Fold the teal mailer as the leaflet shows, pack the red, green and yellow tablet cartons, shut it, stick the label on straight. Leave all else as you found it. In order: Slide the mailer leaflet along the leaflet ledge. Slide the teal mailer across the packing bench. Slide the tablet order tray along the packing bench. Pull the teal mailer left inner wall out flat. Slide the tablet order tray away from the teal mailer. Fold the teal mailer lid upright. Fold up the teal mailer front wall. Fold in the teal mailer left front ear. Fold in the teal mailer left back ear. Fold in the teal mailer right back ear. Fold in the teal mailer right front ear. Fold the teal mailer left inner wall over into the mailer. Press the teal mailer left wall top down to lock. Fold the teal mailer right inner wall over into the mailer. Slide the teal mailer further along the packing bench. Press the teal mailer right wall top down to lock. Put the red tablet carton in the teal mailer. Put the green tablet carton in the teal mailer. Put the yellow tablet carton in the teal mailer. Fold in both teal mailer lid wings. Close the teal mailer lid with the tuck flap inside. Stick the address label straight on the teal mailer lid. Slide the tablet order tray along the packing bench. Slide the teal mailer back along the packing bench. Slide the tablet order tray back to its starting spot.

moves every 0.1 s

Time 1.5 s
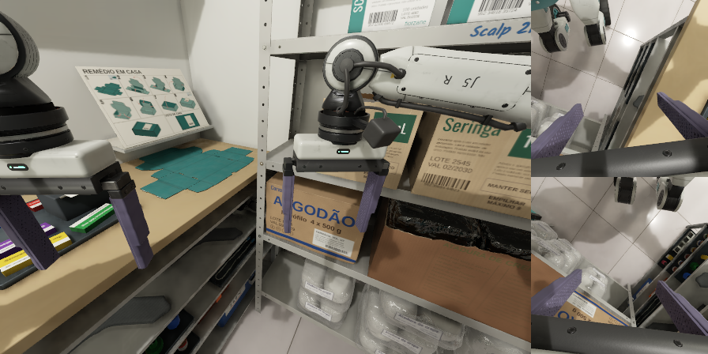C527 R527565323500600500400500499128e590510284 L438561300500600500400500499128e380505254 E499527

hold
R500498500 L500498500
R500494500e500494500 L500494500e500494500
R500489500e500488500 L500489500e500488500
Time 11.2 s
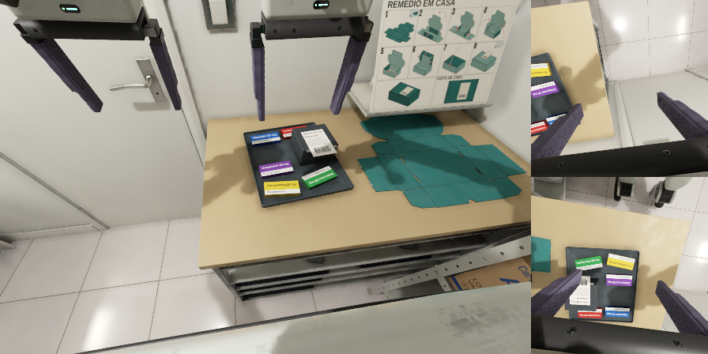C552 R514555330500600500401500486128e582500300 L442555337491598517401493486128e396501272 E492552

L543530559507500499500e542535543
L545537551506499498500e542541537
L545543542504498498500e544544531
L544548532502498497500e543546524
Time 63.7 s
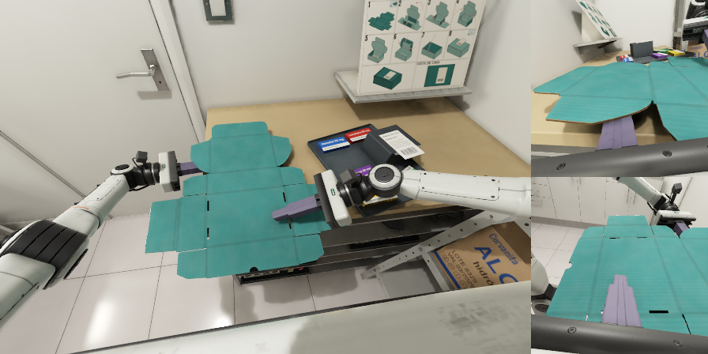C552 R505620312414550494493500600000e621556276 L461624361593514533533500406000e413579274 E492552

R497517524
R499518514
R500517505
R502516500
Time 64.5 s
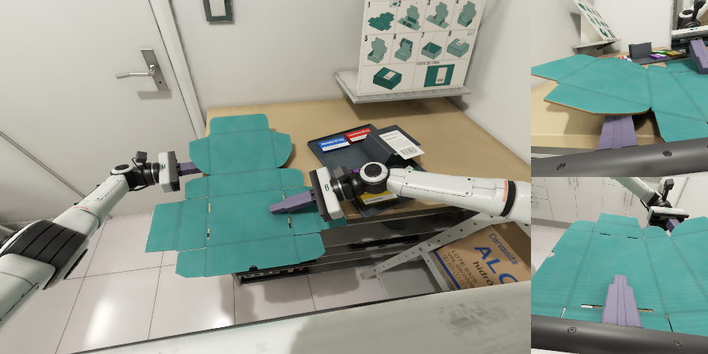C552 R503624317412547495493499600000e617561279 L461622360594513531531500405000e413579274 E492552

L508471487501508495500
L508468482502509495500
L508469477501511498500
L507470473499513502500
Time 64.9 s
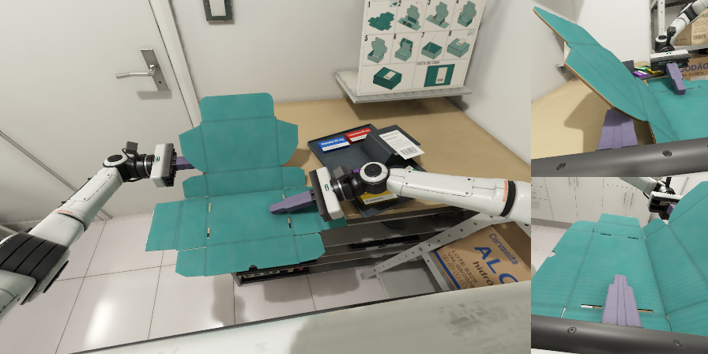C552 R503624317412547495493499600000e617561279 L464609351598508517517500401000e407581269 E492552

L506474468499514505500
L505479464499513506500e475493486
L505486462499511508500
L506492461500509509500
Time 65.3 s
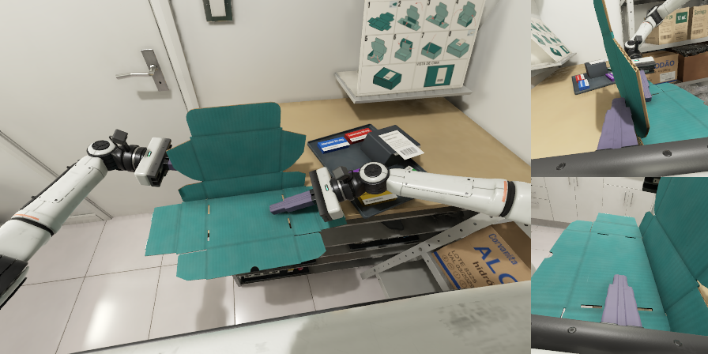C552 R503624317412547495493499600000e617561279 L467601335598520499499500400000e396579263 E492552

L506498463500506508500
L505502466500502507500
L504507469500501506500
L504512472500501506500
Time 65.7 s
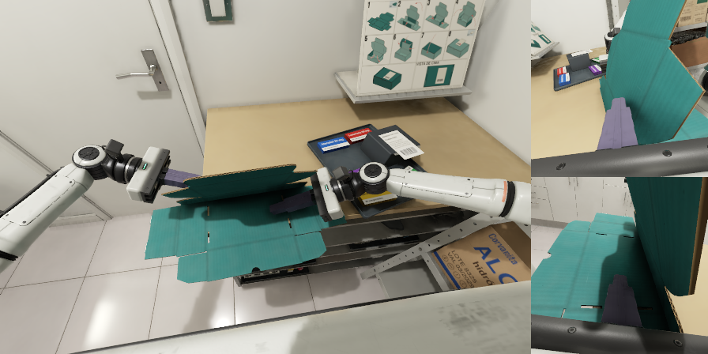C552 R503624317412547495493499600000e617561279 L469603321595530497497500400000e386578252 E492552

L503516477500501506500
L502516482500501505500
L500510490
L499503500
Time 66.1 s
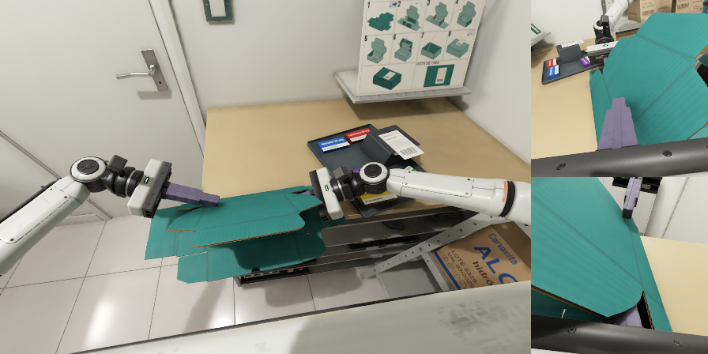C552 R503624317412547495493499600000e616561279 L470607314593536497496500400000e383578246 E492552

L495493515499501497500
L491485530499500494500
L486485541500497493500
L479493545500494494500e513497523
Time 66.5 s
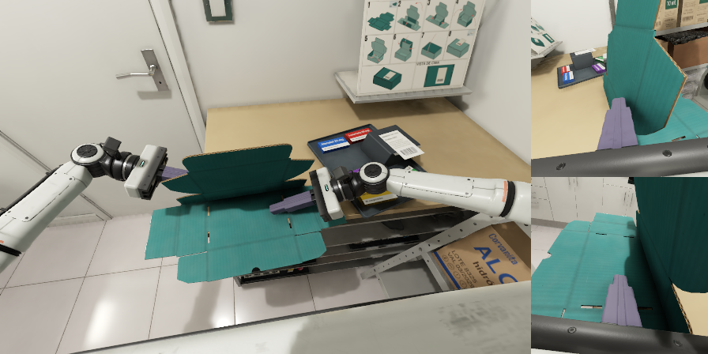C552 R503624317412547495493499600000e616561279 L465602327596528499499500400000e387578253 E492552

L468507546500489494500e511499517
R503512497 L460520545501485493500e512503512
R503499497e503489503 L460528538501485496500
R501486498499500495500e504480506 L465530529500486499500
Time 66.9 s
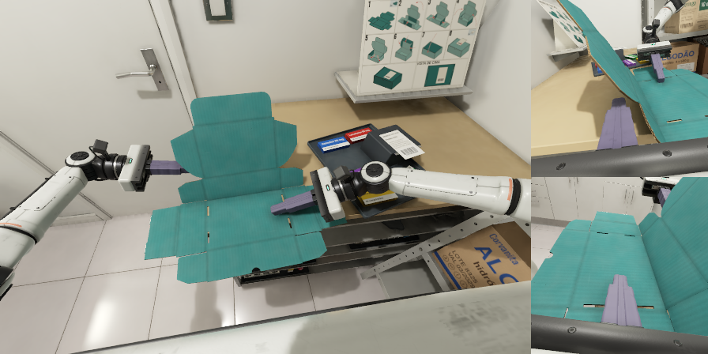C552 R504623316413549494493500600000e617559279 L448611344596521518518500402000e393578259 E492552

R486484499500500489500 L473522517500489500500
R472494497501500482500 L479513506500492501500
R466500497501501479500 L481510501500493501500
R466501498501501477500 L482504493500493500500
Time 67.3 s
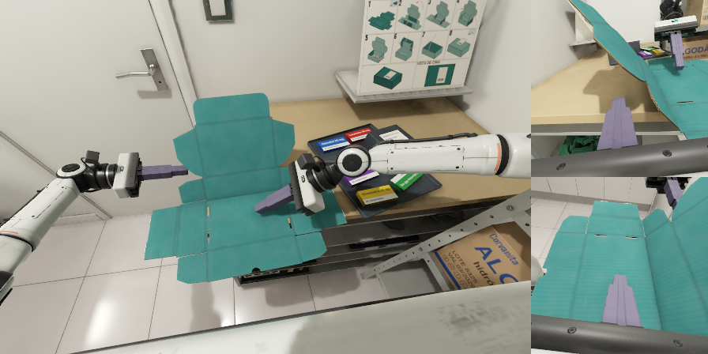C552 R492620315429570495493500600000e608546293 L439616346593521529530500405000e393579258 E492552

R467500499501501476500 L484496483500494500500
R468501499502502477500e435470534 L485492477500495500500
R479508500502502485500e456493519 L488489468500495500500
R493516501e481506507 L491488458501494499500
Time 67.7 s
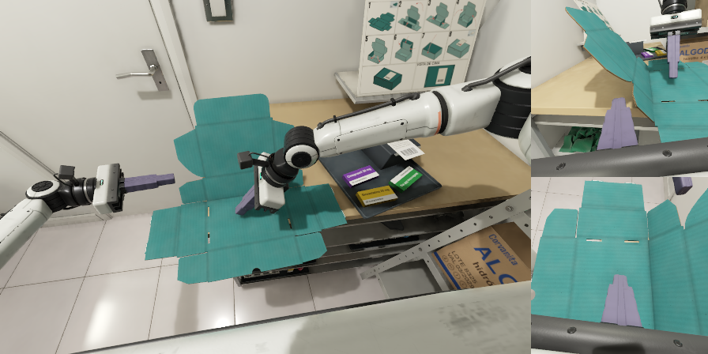C552 R481622315450587498495499600000e584533307 L433613335590521538538500408000e383579240 E492552

R500518500e496512501 L499490452501495498500
R500515499e499510500 L506494451501496498500
R500511499 L511499452501496497500e491491447
R501511499499500499500 L513504452501496497500e496494449
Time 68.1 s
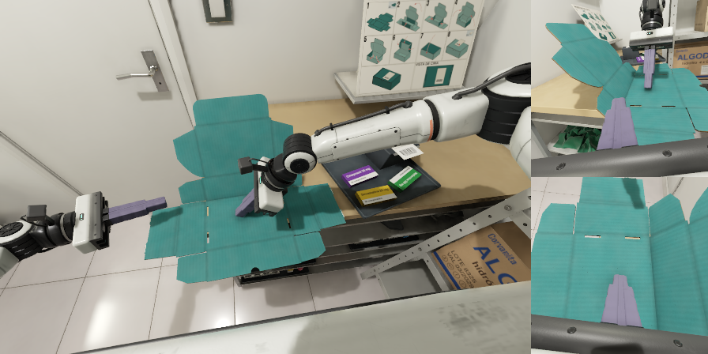C552 R481625316449586499495499600000e583536308 L436611314587518545546500411000e374574216 E492552

L514505452501496497500e498488452
L516504450501497497500
L517505450501497497500e510494451
L516505450501496496500e524505444
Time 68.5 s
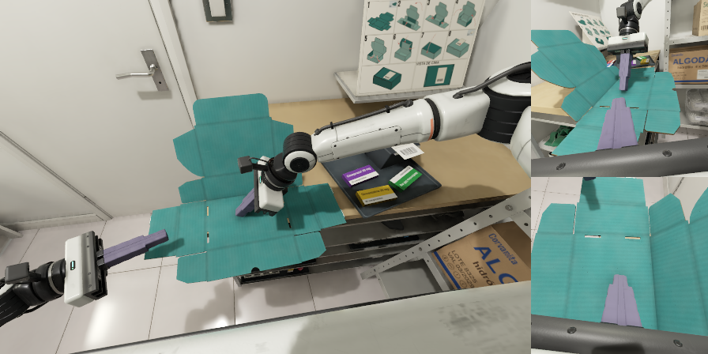C552 R481625315449586498495499600000e583536308 L443612292585514551551501414000e375569194 E492552

L518507453502496496500e537514443
L522509457502496496500e546517448
L528513463502497495500e545516459
L534517470503498495500
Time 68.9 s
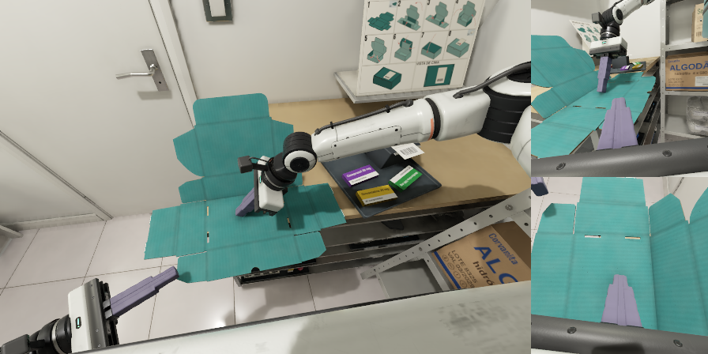C552 R481625316449586498495499600000e583536308 L453616274582507557557501418000e393575171 E492552

L538522479503499495500
L539527486502499496500
L537532495501499497500
L534535502
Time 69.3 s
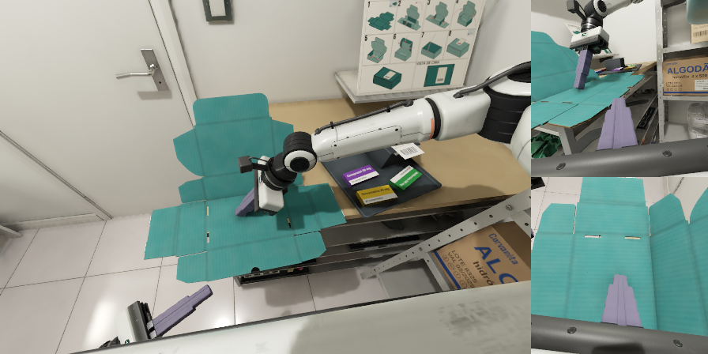C552 R481625315449586498495499600000e583536308 L470629269581500559559500419000e408584168 E492552

L523525504500501500500
hold
L500502500
hold
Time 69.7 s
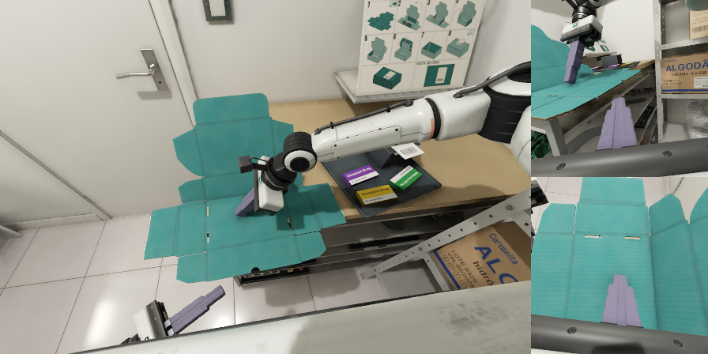C552 R481625315449586498495499600000e583536308 L474633270581500558558500419000e412589170 E492552

hold
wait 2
L498500502
hold
hold
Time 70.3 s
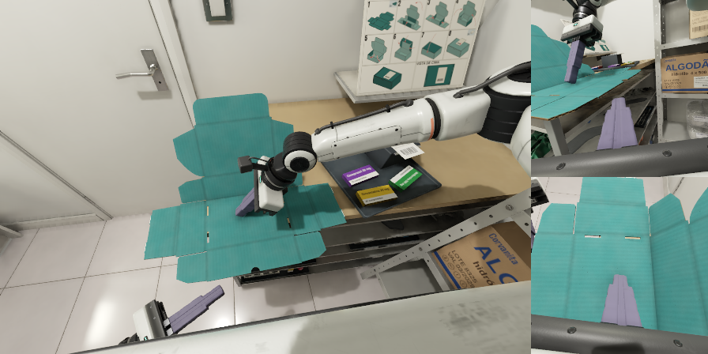C552 R481625315449586498495499600000e583536308 L474633270581500558558500419000e412589170 E492552

hold
L506499518500497500500
L511496532500494500500
L508488523
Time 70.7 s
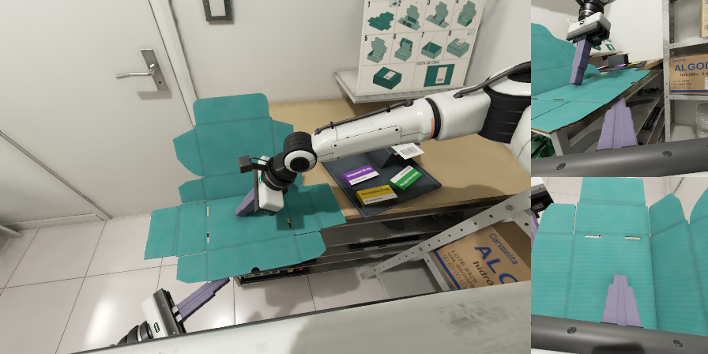C552 R481625315449586498495499600000e583536308 L477631278578500562562500422000e414592173 E492552

L502481507
L499477501
L499474503
L499471508499501501500
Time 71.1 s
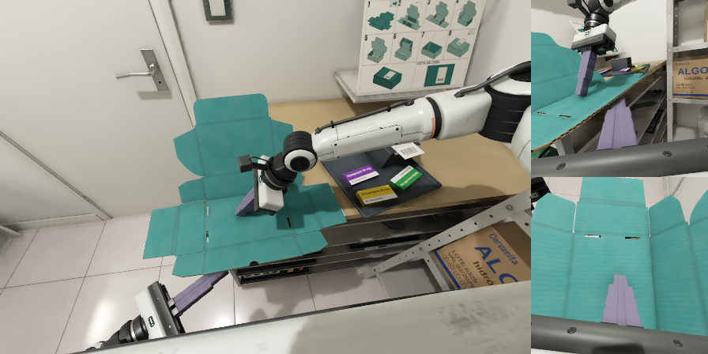C552 R481624315449586498495499600000e583536308 L476622280578502563563500422000e411589171 E492552

R501513499 L498471514497502503500
L497474521496502505500
L496480526496502506500
L496488527495503507500
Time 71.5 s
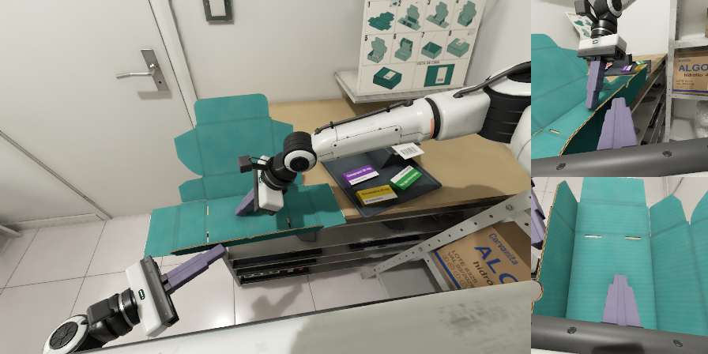C552 R481625316449586499495499600000e583536308 L475613288580514559560500420000e394584180 E492552

L496495527494502508500
L496501525494501508500e458478552
L495504522495501508500e466475551
L495507520495501508500e476479543
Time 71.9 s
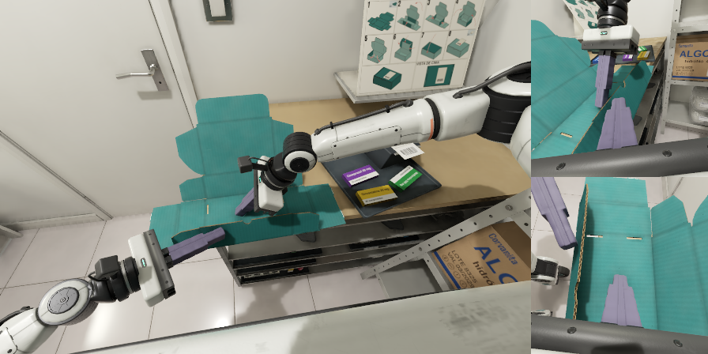C552 R480625316449586499495499600000e583536308 L474613297579529554557500418000e376575203 E492552

L495508517496500507500e486485533
L496506511e493492518
L497503505
L500499494503499496500
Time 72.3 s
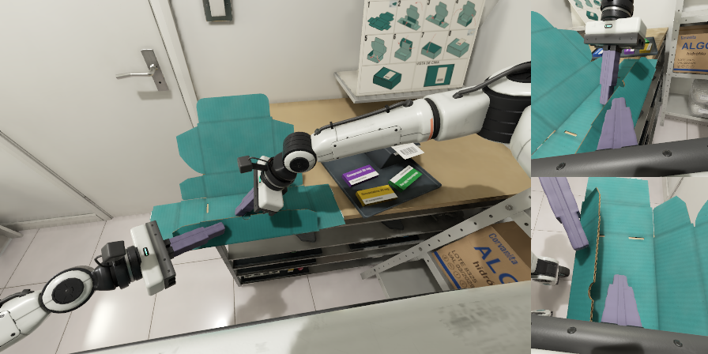C552 R480625316449586499495499600000e583536308 L473614299578533553556500417000e372570211 E492552

L502496486506498492500
L504498478507498490500
L505503472508497489500
L498509468505498492500
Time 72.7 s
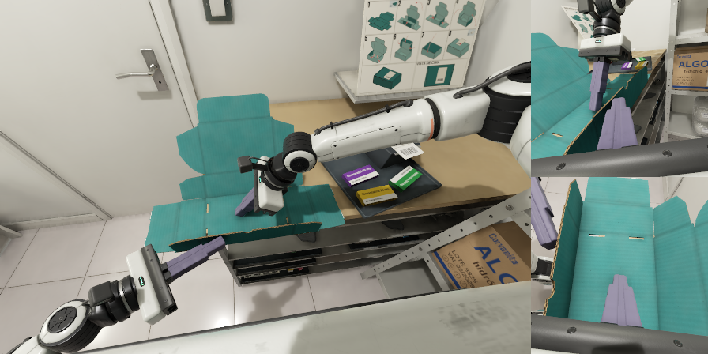C552 R481625316449586498495499600000e583536308 L475613289580515558559500419000e385581189 E492552

L484518466498503502500
L471522470493510512500
L463516481491515517500
L458508490490518519500
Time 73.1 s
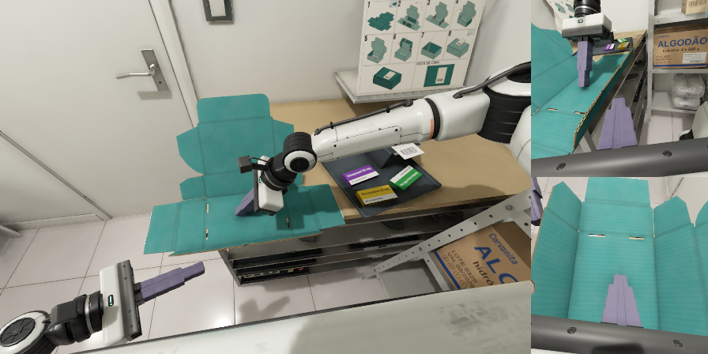C552 R481625316449586499495499600000e583536308 L462619278584535543545502411000e378568186 E492552

L457504494491520519500
L463503496493517516500
L479502498496509509500e488474522
hold
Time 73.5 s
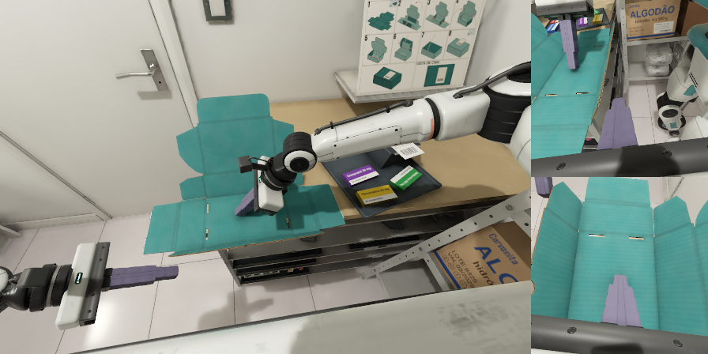C552 R480625316449586498495499600000e583536308 L450620276582553522526500404000e365549201 E492552

hold
hold
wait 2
L501501501
hold
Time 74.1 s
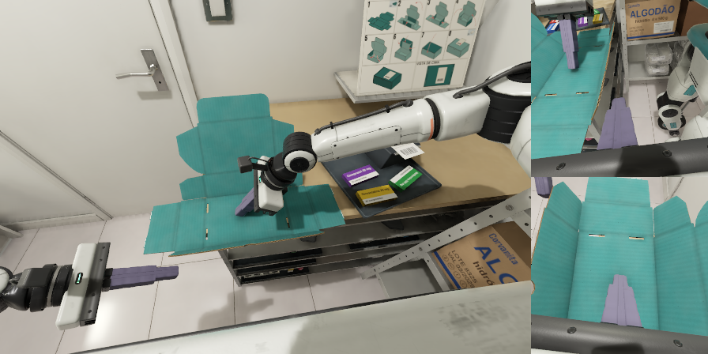C552 R481625316449586498495499600000e583536308 L450620276582553523527500404000e365549202 E492552

L500501500
hold
hold
L495499512500502500500e502512504
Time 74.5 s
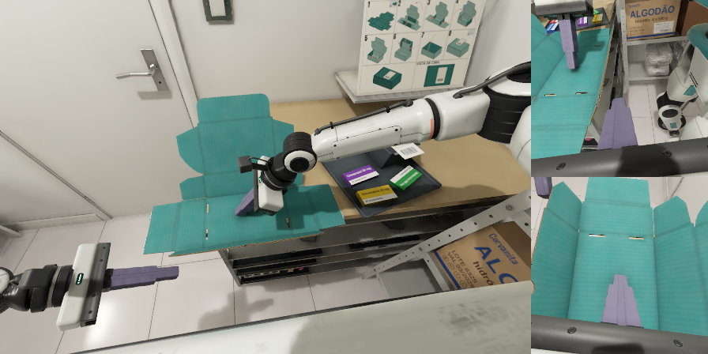C552 R481625316449586498495499600000e583536308 L450620276582553523527500404000e365549201 E492552

L490497524499504501500e506529508
L490495529499506502500e509538513
L495492530499508504500e511540522
L501490532499509506500e513540533
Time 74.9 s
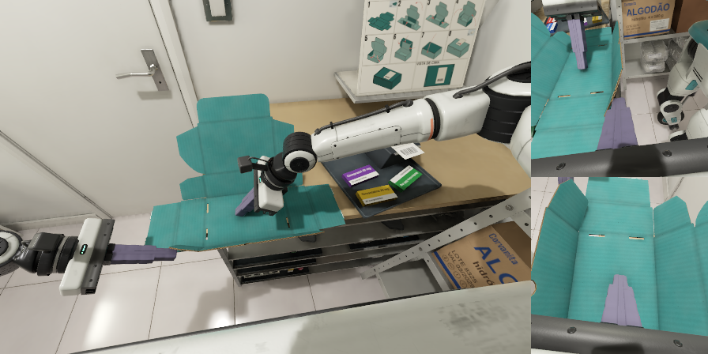C552 R481625316449586499495499600000e583536308 L447618287582556515518500402000e369564208 E492552

L511491533499510506500e516537544
L521493532500511506500e518531552
L530497526500513507500
L535502517501514507500
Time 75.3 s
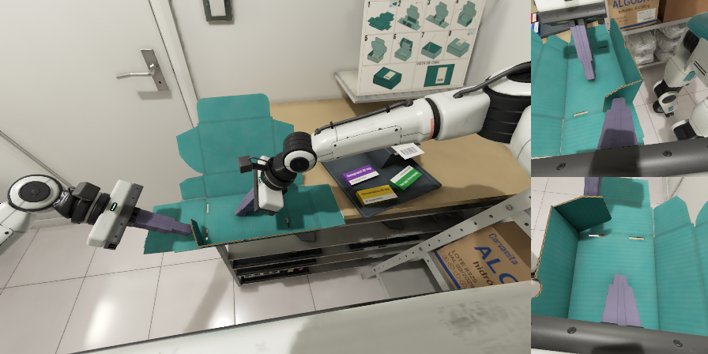C552 R481625316449586499495499600000e583536308 L456615299577564499500499400000e377578230 E492552

L534506507501515507500
L529508499501516506500
L523508494502515505500
L519508491502513504500
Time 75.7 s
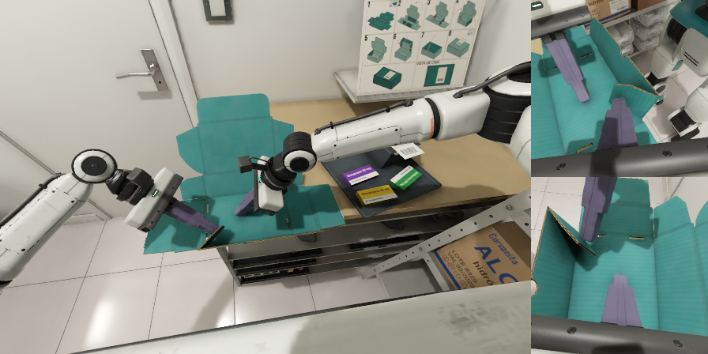C552 R480625316449586498495499600000e583536308 L468618299568571483476500403000e387582246 E492552

L514508490501510504500
L509507491501508503500
L504504495
L500499499500500500500
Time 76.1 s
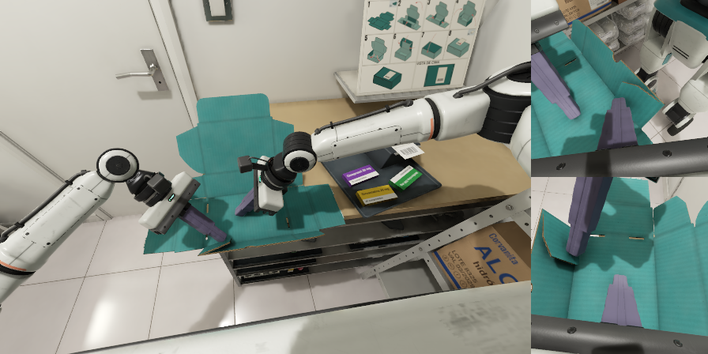C552 R480625316449586498495499600000e583536308 L473620295563574476464500407000e390583250 E492552

L492483502499493497500
L485467504498485495500
L484463503499477494500
L487466502500473495500
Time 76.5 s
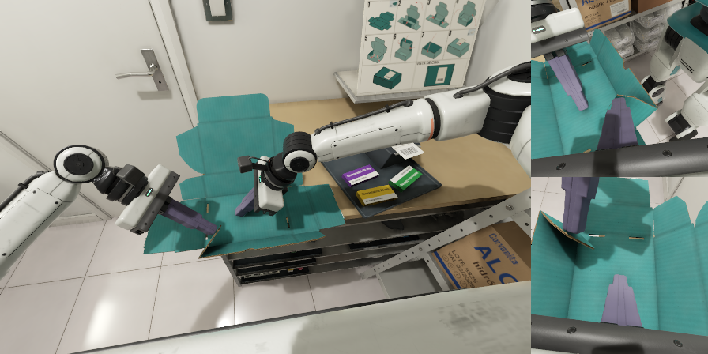C552 R481625316449586498495499600000e583536308 L468609296570570490485501401000e382579241 E492552

L483473507499476495500
L476482514499482494500
L467493523500489494500
L460501530500495495500
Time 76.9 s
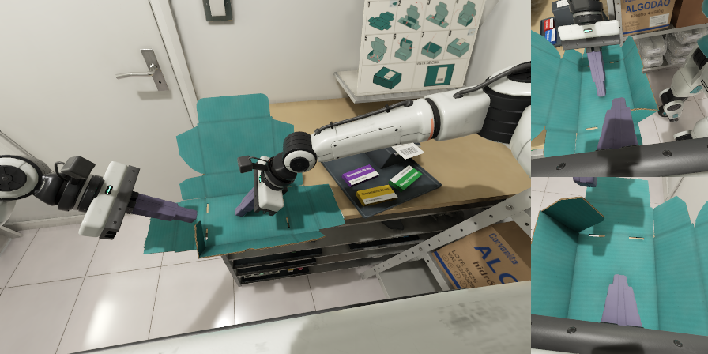C552 R480625316449586499495499600000e583536308 L458600302575565510513500401000e374573229 E492552

L458506534500498495500
L459509537501499494500
L461513539501499495500
L465516541501499496500
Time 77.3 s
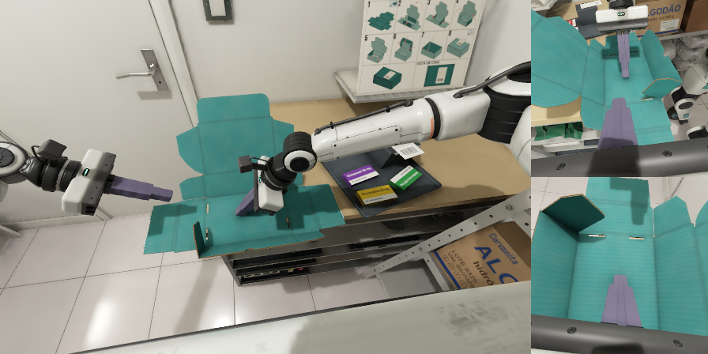C552 R481625316449586498495499600000e583536308 L440604317581558513516500401000e377575235 E492552

L472521542501499496500
L479527541501500497500
L487533536500502499500
L494537530500504500500
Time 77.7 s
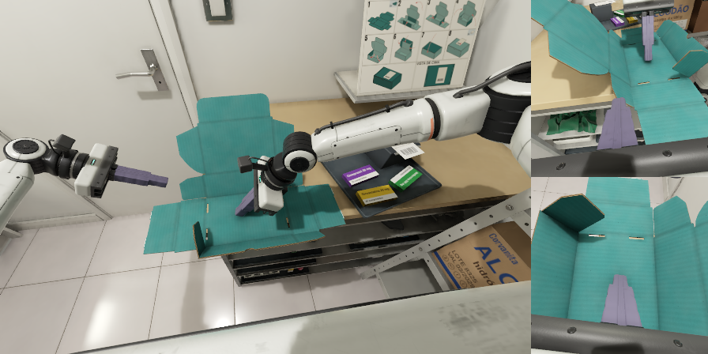C552 R481625316449586498495499600000e583536308 L430614334584553512515500401000e386577252 E492552

L510530520500504501500
L530518509
L530509503
L514504500
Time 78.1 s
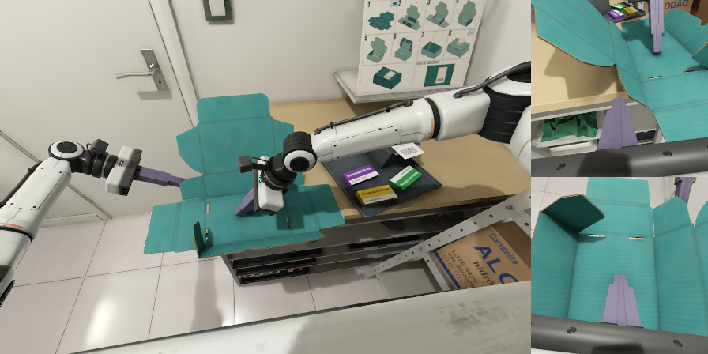C552 R480625316449586498495499600000e583536308 L439623339584553509511500401000e393579259 E492552

L502502501
hold
hold
L500498495500499500500
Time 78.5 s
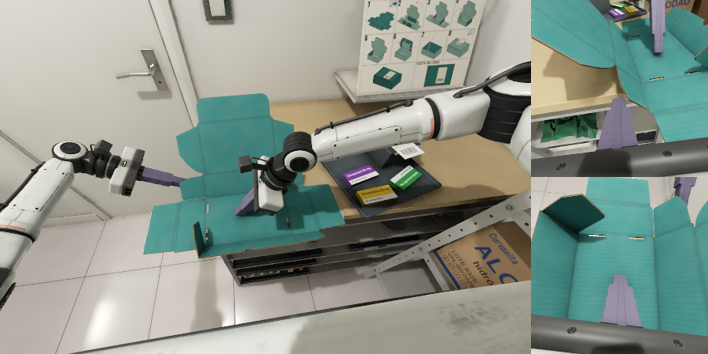C552 R480625316449586498495499600000e583536308 L439623339584553510511500401000e393580259 E492552

L500494485500498501500
L502488476499496503500
L507482472499494504500
L516481472499493505500
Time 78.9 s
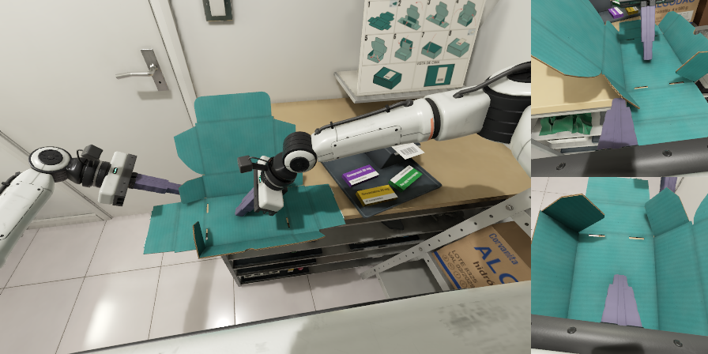C552 R481625316449586498495499600000e583536308 L441617328580558516519500402000e385581245 E492552

L526484476498492506500
L535491484498490506500
L541498493498488506500
L539505501497486505500
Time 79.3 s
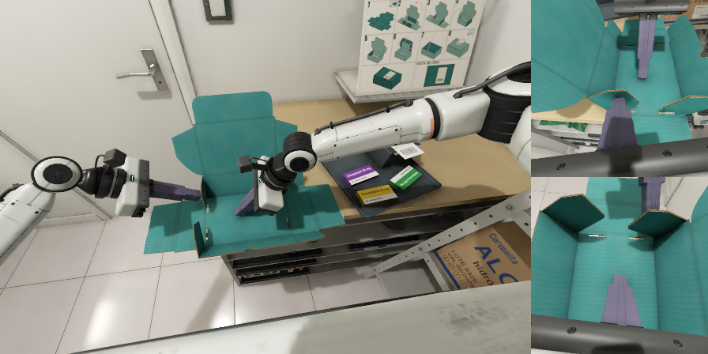C552 R481625316449586499495499600000e583536308 L457614322569567527536501407000e381581236 E492552

L532509508497485505500
L524511513497485504500
L517512516497486504500
L511511515498488503500
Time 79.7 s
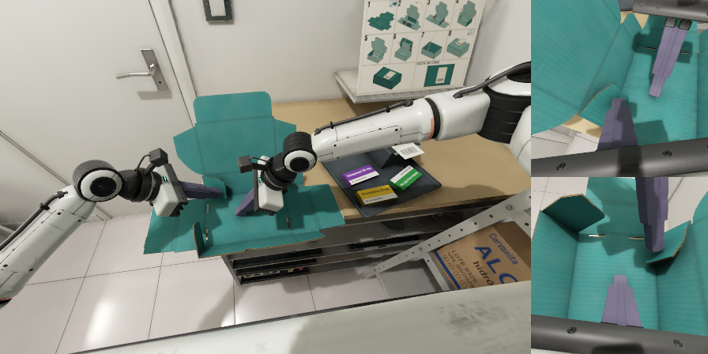C552 R481625316449586498495499600000e583536308 L466618328557573538555500417000e387585240 E492552

L507510512498490502500
L503507508498493502500
hold
L495490502501504499500
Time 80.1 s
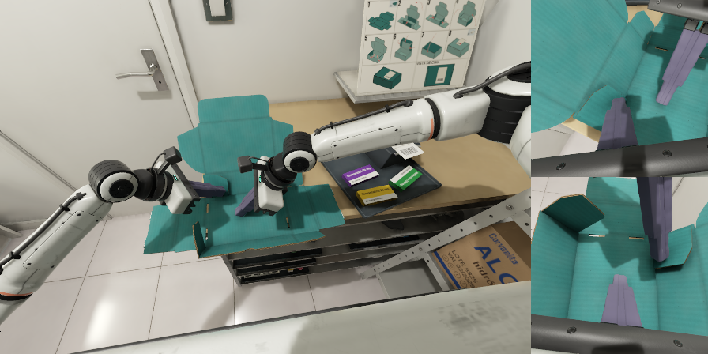C552 R480625316449586498495499600000e583536308 L468620330553574541561500421000e390588243 E492552

L488472500503512496500
R509501500 L485465498503519495500
R522485502499500500500 L489467495501523496500
R531471506499499504500 L498474491500523498500
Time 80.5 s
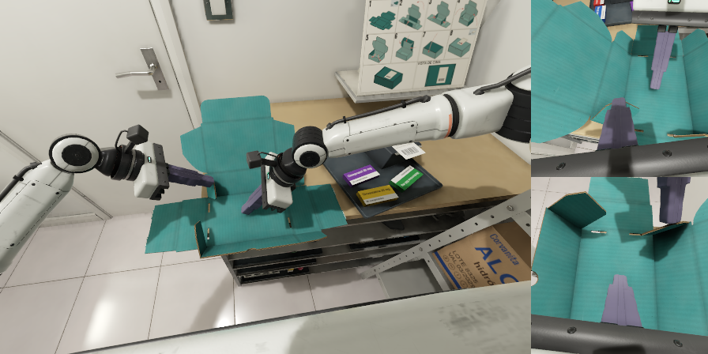C552 R487620316449586498495500600000e588534306 L463606328567570526536500407000e386581245 E492552

R536469508499498507500e547492477 L505482487500519501500e501494511
R539477509499498510500 L511494485499513504500e503492514
R541482511499498512500 L517505484498507508500
R544487513498497513500 L524514483497502511500
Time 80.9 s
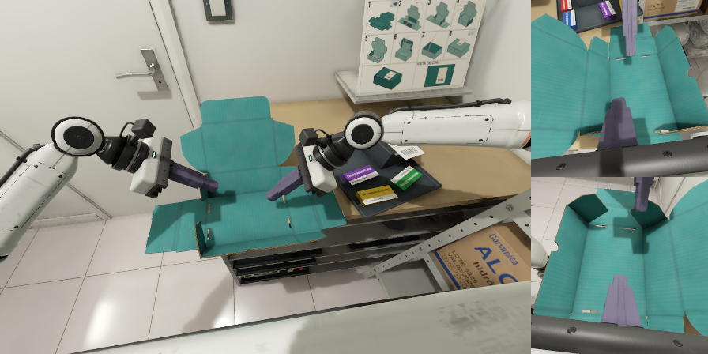C552 R504611320436577495492500600000e609535293 L469605321564576513520500402000e387578252 E492552

R543490517498497514500 L530520481497497513500
R540494522499497513500 L528530483497496513500
R536498527499498512500 L522539487498498511500
R532502533499499510500 L513539493498500507500
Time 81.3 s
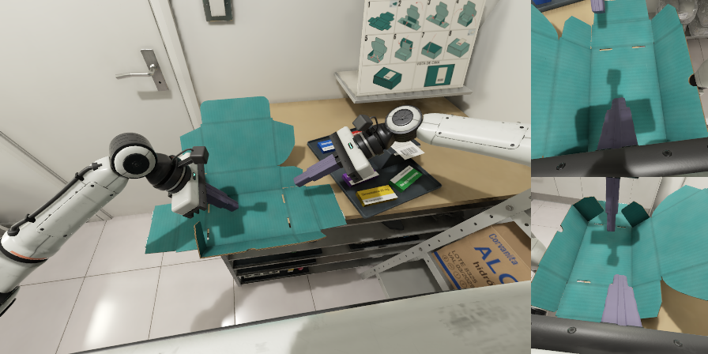C552 R522608331423563491489501599000e620543282 L480619315549586512523500403000e393581257 E492552

R529506537500499509500 L505530498
R523511538500498508500 L500521500
R517517537500498506500 L500516499
R510523534500497504500e468527522 L499512500
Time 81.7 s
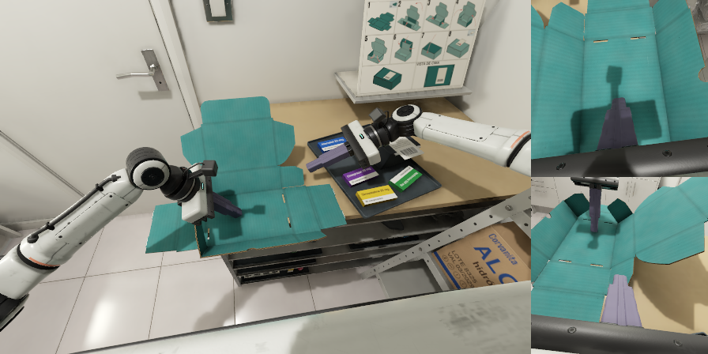C552 R531614347416554488486499599000e613551288 L480625315549586512523501403000e395584256 E492552

R504529530500496501500e460530524
R495530523499496500500e457527521
R478522508e474517510
R468513495e493509501
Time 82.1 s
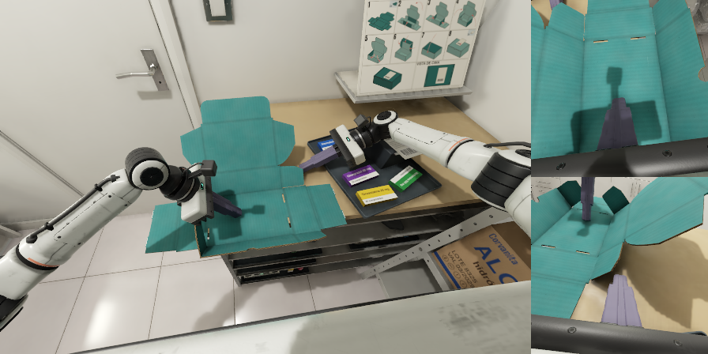C552 R526623353416552484481500598000e597562296 L480625315549586512523500403000e395584255 E492552

R479505495
hold
hold
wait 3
R500502502
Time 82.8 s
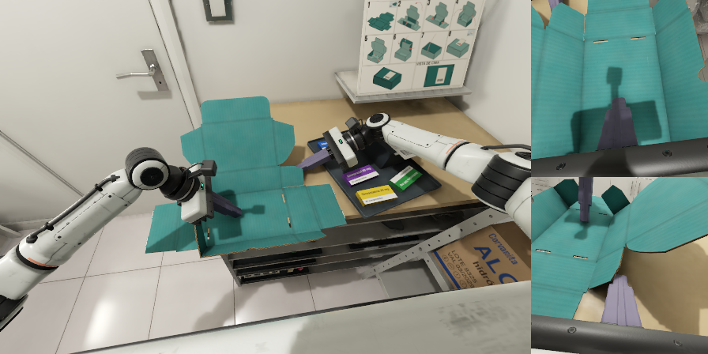C552 R522624352417553484482500598000e598562295 L480625315549586512523500403000e395584256 E492552

hold
R499502502
hold
R500501501
